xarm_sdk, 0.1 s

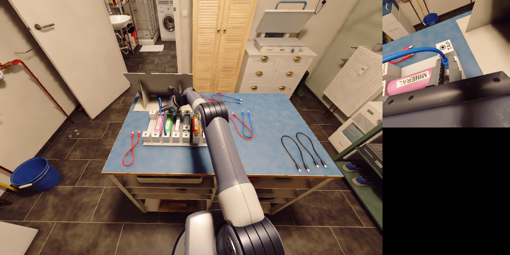R 718 351 92, 10 82 -56, 99 -10 3, 12. Base. Camera 20 155 692, 68 1 -74, 2 -100 0
arm.set_servo_cartesian([718.0, 351.5, 91.8, 176.6, -56.0, 86.9])
arm.set_gripper_position(95)
base.move(0.0, 0.0, 0.0)

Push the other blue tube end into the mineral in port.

arm.set_servo_cartesian([717.5, 351.6, 77.4, 177.1, -55.1, 86.4])
arm.set_gripper_position(3)
base.move(-0.1, 0.0, 0.0)
